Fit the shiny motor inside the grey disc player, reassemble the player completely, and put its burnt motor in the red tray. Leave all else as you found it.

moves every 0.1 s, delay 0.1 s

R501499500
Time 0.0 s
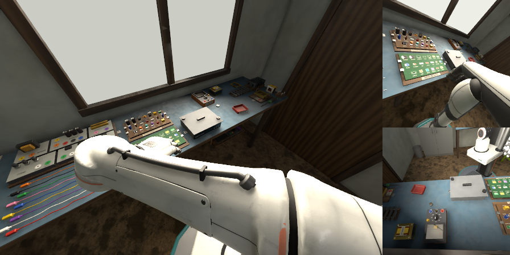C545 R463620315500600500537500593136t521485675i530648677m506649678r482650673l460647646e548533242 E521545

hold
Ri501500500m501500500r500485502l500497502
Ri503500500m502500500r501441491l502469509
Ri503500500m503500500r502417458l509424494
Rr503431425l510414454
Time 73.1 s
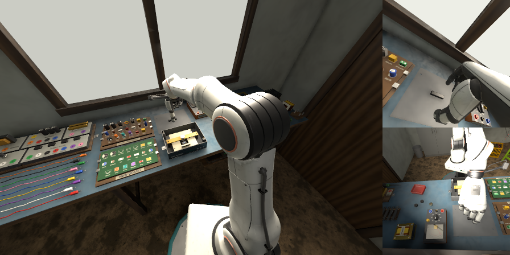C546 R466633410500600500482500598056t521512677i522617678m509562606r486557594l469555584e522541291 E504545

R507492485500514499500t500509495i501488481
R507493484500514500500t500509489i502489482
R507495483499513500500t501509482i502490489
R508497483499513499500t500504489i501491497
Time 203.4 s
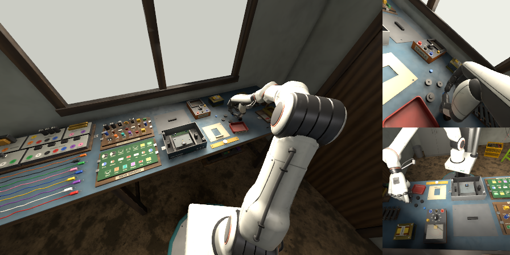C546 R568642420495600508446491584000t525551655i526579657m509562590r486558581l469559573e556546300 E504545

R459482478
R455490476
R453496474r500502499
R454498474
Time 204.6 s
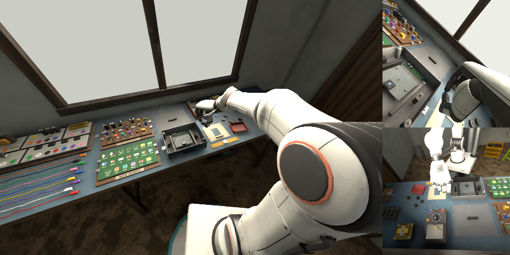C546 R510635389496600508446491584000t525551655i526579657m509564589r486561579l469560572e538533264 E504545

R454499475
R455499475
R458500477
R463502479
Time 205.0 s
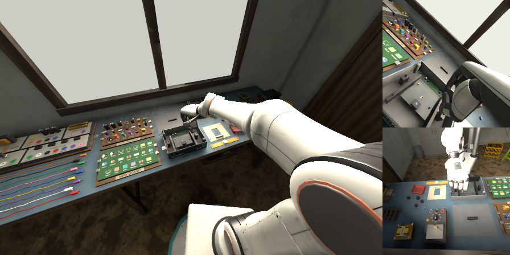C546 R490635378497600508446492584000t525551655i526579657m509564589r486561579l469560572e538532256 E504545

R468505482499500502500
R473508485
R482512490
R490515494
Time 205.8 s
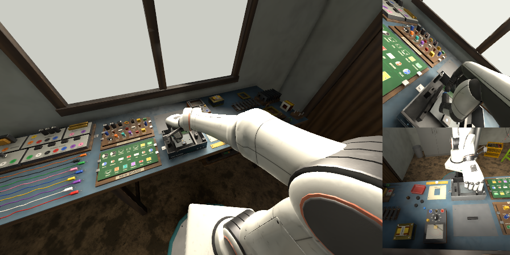C546 R473643369495600507446492584000t525551655i526579657m509564589r486561579l469560572e538532258 E504545

hold
hold
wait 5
R501500500
R501501500
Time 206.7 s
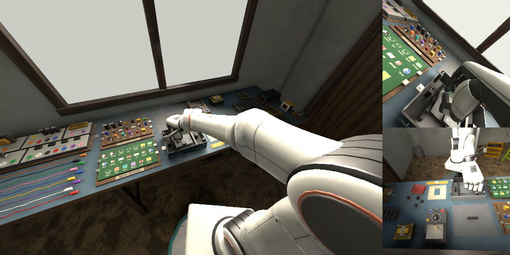C546 R473644369495600507446491584000t525551655i526579657m509564589r486561579l469560572e538532258 E504545

R501502500
R501502500
R501502500t500509496i501493498
R501502499
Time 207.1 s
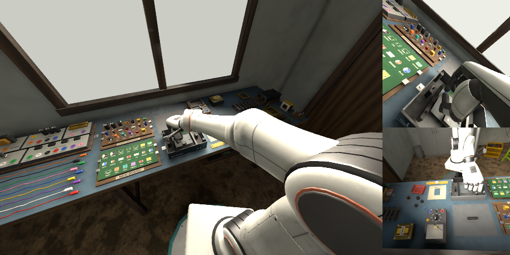C546 R473645369495600507446491584000t525551655i526579657m509564589r486561579l469560572e537532259 E504545

R501502499
R501503499
R500502500t501507497i502492495
R500499500
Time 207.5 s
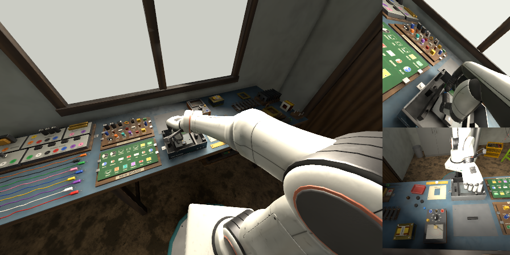C546 R473646369495600507446491584000t523552654i526579658m509564588r486561579l469560572e537532259 E504545

hold
hold
hold
hold
hold
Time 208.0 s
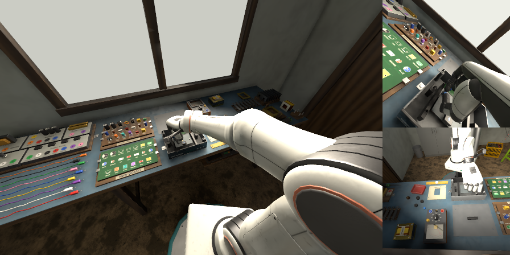C546 R473646369495600507446491584000t523551654i526579658m509564588r486561579l469560572e537532259 E504545

R500502500
R500504500t503512494i502488493m500500501r500500501
R500506500t504516492i503485491
R500508499t504517492r499500500
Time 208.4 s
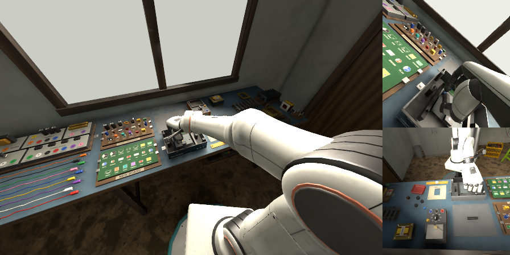C546 R473646369495600507446491584000t523551654i526578657m509564589r486561580l469560572e537532260 E504545

R500509499
R499511499t503516493i500484491
R499511499
R500511499
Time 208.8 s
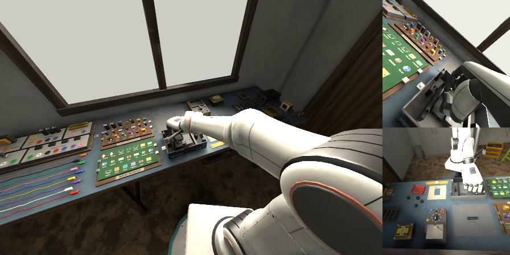C546 R473647369494600508446491584000t523550653i526578657m509564589r485561580l469559572e536532260 E504545

hold
hold
R500506499t502509497i502492496
R500502499t499500500i500499500
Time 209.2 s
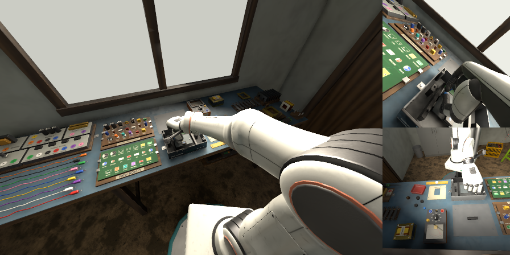C546 R473647369495600508446491584000t523550653i526578657m509564589r485561580l469559572e536532261 E504545

R500498499t500499500i500501500
R500495499t500498500i499502500
Rt500497500i499503500
R501496500t500495500i499506500m500499503r500499502l500499502
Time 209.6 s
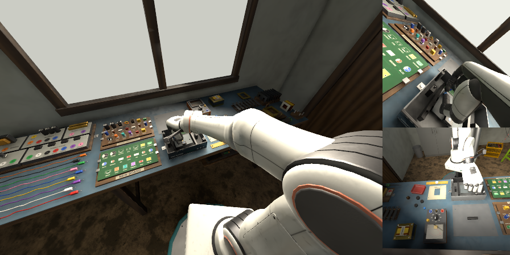C546 R473646369495600507446491584002t523549653i526580657m509564589r485561580l469559572e537532259 E504545

R501491500t501497501i499506500m500499508r501497505l501497504
R501483500t501500501m500499508r500499504l502496506
R504476502m500500509r500498509l501499505
R510474507m500500503l501499504
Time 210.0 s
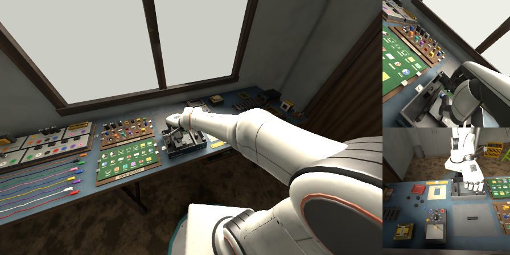C546 R473641369495600507446491584007t523546654i525586657m509563597r486559585l469556577e538532257 E504545

R522480517500501500500t501501500m499500503r500499507
R534489526500503499500m499500503r500500503l500500502
R539496530499504499500r500500503l500500502
R540498531500504500500m500500503l501500503
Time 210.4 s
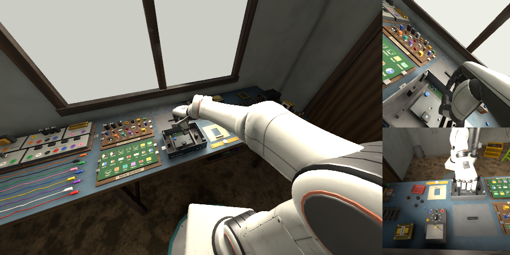C546 R484633378496600507448492585006t524547654i525587657m509562602r486557593l469556581e538532257 E504545

R541499531500505500500m500500503
R541500531500505499500l501500502
R540500531500505499500
R540500531500506499500
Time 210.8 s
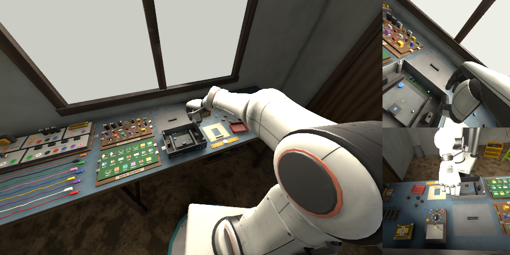C546 R501633392496600506454493588006t524547654i525587657m509562605r486557594l470555584e537533265 E504545

R541500531501506499500
R541500531501505499500
R540500531500505499500
R539500531500505499500
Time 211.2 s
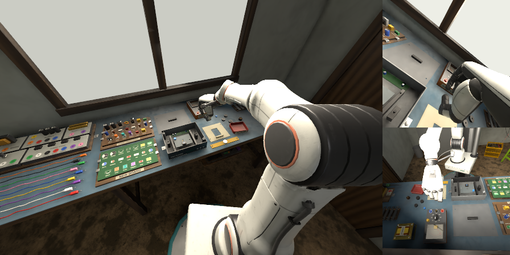C546 R519633406496600506461493592006t524547654i525587657m509562605r486557594l470555584e538534276 E504545

R540500531501505499500
R539501529501505499500
R536505527501505499500
R532509524501504499500
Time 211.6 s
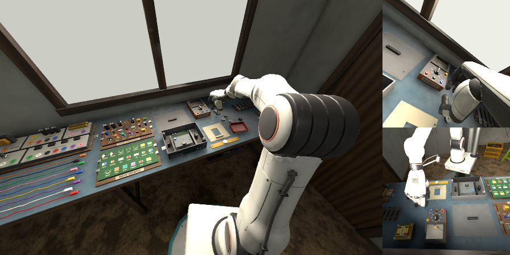C546 R536634419497600505468494595006t524547654i525587657m509562605r486557594l470555584e542538288 E504545

R524514518501503499500
R517516513
R509515507501501499500
R503513502501501499500
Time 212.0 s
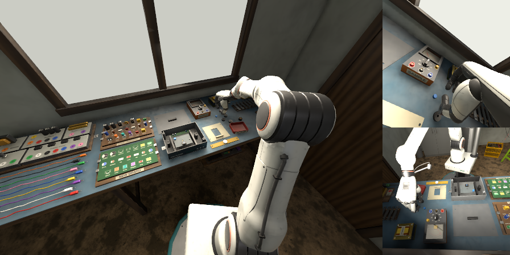C546 R546641427498600505471494596006t524547654i525587657m509562605r486557594l470555584e545543297 E504545

R500507500
hold
R500499499
hold
hold
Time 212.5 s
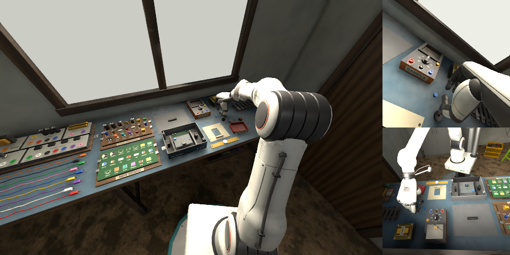C546 R546644427499600506472494596006t524547654i525587657m509562605r486557594l470555584e546543299 E504545

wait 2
R499499499
Ri501500499
hold
Ri500499500
hold
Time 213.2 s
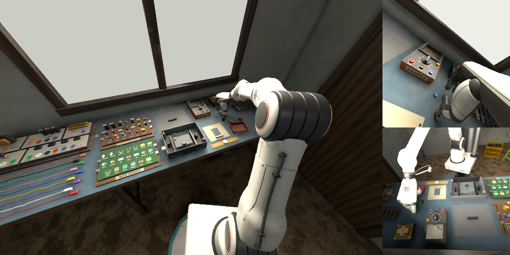C546 R546644427499600506472494596006t524547654i526587657m509562605r486557594l470555584e545543299 E504545

R499500498t500498500i499501500
R495504497
R490509496
R490513497
R494514497500501500500
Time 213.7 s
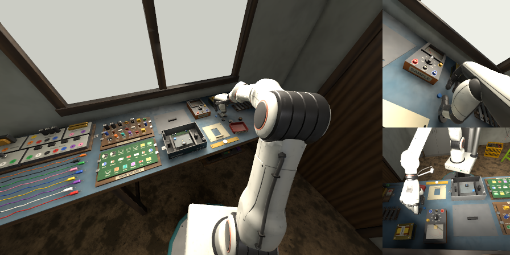C546 R543647426499600506472494596008t524545654i525588656m509562605r486557594l470555584e545543299 E504545

R497512498
R499510499
R500508499
R500505499
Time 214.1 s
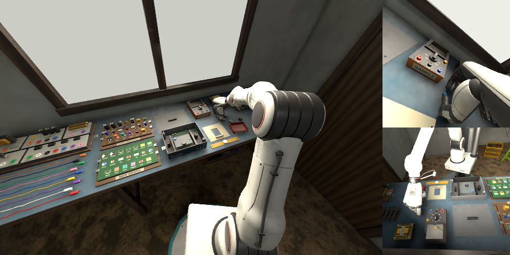C546 R542652426499600506472494596009t524545654i525588656m509562605r486557594l470555584e544544300 E504545

hold
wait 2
R500496499t500506500i500495500
R500494499
R500494499
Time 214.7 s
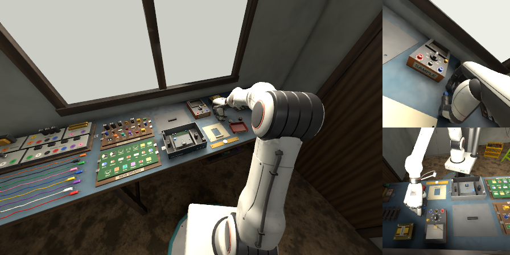C546 R542653426499600506472494596007t524546654i525587656m509562605r486557594l470555584e544544300 E504545

Rt500502500i501495500
Rt500502500i501495500
Rt500502500i500495500
Rt500503500i500495500
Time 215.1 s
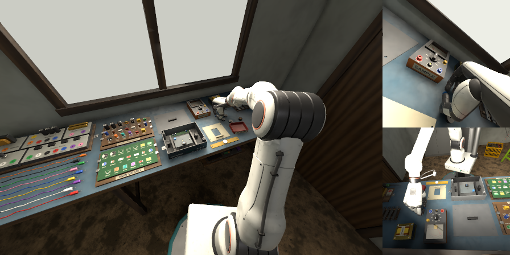C546 R542652426499600506472494596000t524552654i526581657m509562605r486557594l470555584e544544300 E504545

Rt500500499i500498499r500500499
Rt501503498i501496497m500500497r500500497l500500498
Rt501505497i501494496m500500495r500500496l501500496
Rt501506497r500500496l501501496
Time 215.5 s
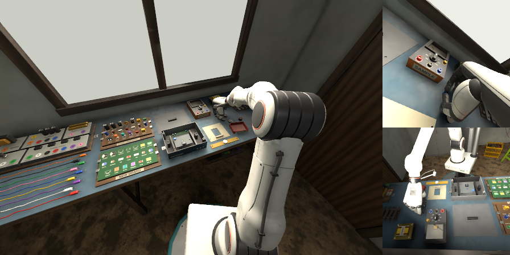C546 R542652426499600506472494596000t524551654i526579657m509562604r486557593l470555584e544544300 E504545

Rt501508497i501493497m500500495r500500496l501501496
Rm500500496r500500496l501501496
Rm500500496r500501496
R500498499m500500496r500501496l500501497
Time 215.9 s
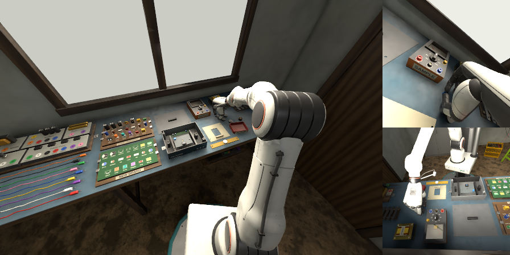C546 R542652426499600506472494596000t524551655i526579657m509562598r486557588l470557578e544544300 E504545

R500492499m500500496r500501496l500501497
R500484499m500500496r500501496l500501497
R498475497m500501496r500501496l500501497
R495471492
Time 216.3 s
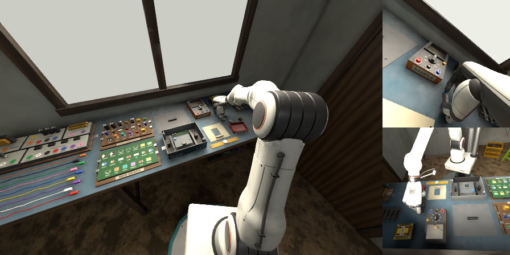C546 R541648426499600506472494596000t524552655i526579657m509562593r486558583l470558575e544543299 E504545

R487469483m500502498r499502498l500501499
R479472473
R472479466
R468488461
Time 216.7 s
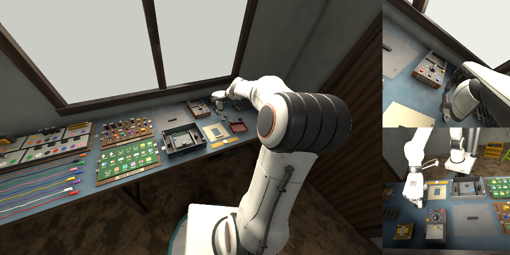C546 R536636419499600507473493596000t524552655i526579657m509564589r486560580l469559572e541538288 E504545

R466495458
R466498458499499501500
R466500458
R467500458
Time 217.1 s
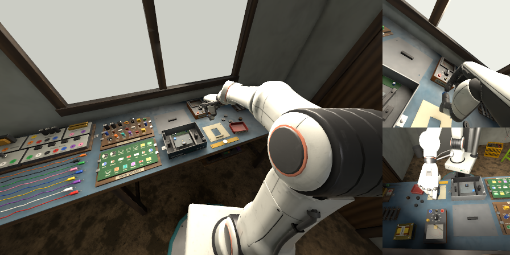C546 R521633402499600507472493596000t524552655i526579657m509564589r486560580l469559573e538533271 E504545

R466500458
R466500459
R469502462
R472504466
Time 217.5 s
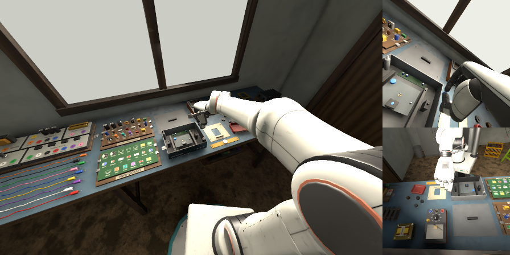C546 R507633384499600507472493596000t524552655i526579657m509564589r486560580l469559573e538532255 E504545

R476508471
R480512476
R488516485
R494518492
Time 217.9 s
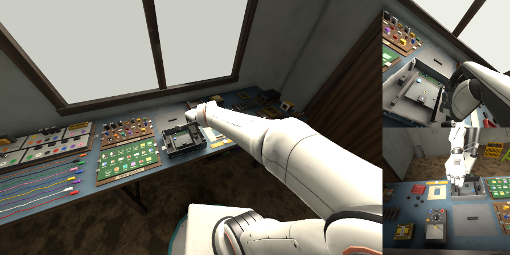C546 R496636371499600507472493596000t524552655i526579657m509564589r486560580l469559573e541533247 E504545

R497516497
R499511499
R500505499
hold
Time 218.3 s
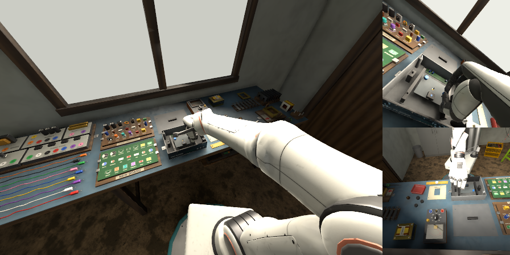C546 R494643369499600506472494596000t524552655i526579657m509564589r486560580l469559573e541533249 E504545

R501500500
hold
hold
hold
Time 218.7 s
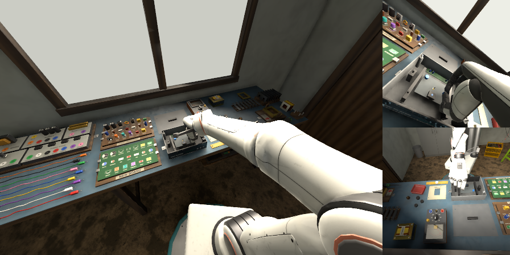C546 R494644369498600506472494596000t524552655i526579657m509564589r486560580l469559573e541533249 E504545

hold
hold
R501500500
R502500500
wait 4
R500501500
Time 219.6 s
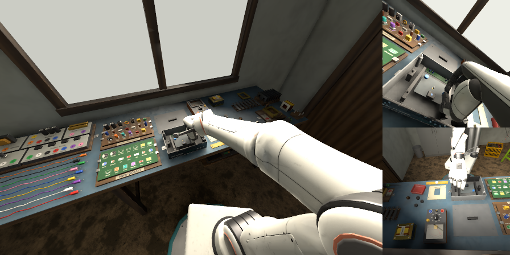C546 R495644369498600506472494596000t524552655i526579657m509564589r486560580l469559573e541533249 E504545

R500502499
R500502499
R500502500
R501502500
